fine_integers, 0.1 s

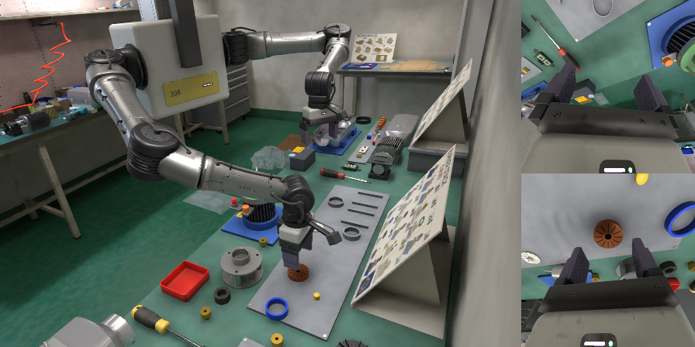R 591 -94 70, -1 0 -100, 27 -96 -1, 70. L 400 250 232, 0 0 -100, -38 -93 1, 94. Base. Camera 1029 -589 637, -66 60 -45, 70 71 -8
59112,-9359,7018,-31088,-4220,138,6962,40028,24985,23178,30784,-6015,-34,9400,0,0,0

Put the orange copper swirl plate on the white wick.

59347,-9404,6719,-31127,-4204,74,6962,40025,24987,23181,30778,-6015,-33,9400,-1,9,3
